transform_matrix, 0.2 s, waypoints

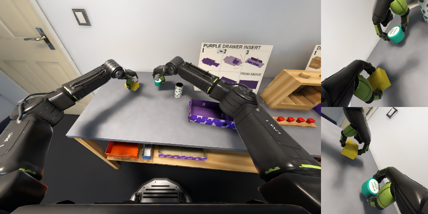R 699 9 86, 27 1 -96, 73 65 22, 37, tips 15 18 124, 24 73 126, 6 67 125, -10 41 57, -22 41 51. L 680 185 70, 19 14 -97, -91 40 -12, 46, tips 15 -16 124, 24 -76 125, 6 -77 125, -10 -41 57, -21 -40 52. Base. Head 0 48. Camera 103 1 497, 67 0 -75, 0 -100 0
right matrix: -0.622 0.733 0.275 0.699 0.764 0.645 0.009 0.009 -0.171 0.215 -0.961 0.086; gripper: 0.037; thumb: 0.015 0.018 0.124; index: 0.024 0.073 0.126; middle: 0.006 0.067 0.125; ring: -0.010 0.041 0.057; little: -0.022 0.041 0.051
left matrix: -0.375 -0.907 0.191 0.680 -0.904 0.404 0.139 0.185 -0.203 -0.121 -0.972 0.070; gripper: 0.046; thumb: 0.015 -0.016 0.124; index: 0.024 -0.076 0.125; middle: 0.006 -0.077 0.125; ring: -0.010 -0.041 0.057; little: -0.021 -0.040 0.052
base: 0.000 0.000 0.000
head: -0.001 0.838

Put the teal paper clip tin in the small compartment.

right matrix: -0.576 0.773 0.266 0.676 0.801 0.599 -0.008 -0.027 -0.166 0.208 -0.964 0.112; gripper: 0.022; thumb: 0.017 0.040 0.119; index: 0.022 0.059 0.123; middle: 0.006 0.060 0.123; little: -0.021 0.041 0.051
left matrix: -0.512 -0.833 0.210 0.664 -0.835 0.540 0.107 0.149 -0.202 -0.120 -0.972 0.086; gripper: 0.031; thumb: 0.015 -0.038 0.120; index: 0.023 -0.065 0.123; middle: 0.006 -0.065 0.122; ring: -0.011 -0.042 0.056; little: -0.021 -0.041 0.051
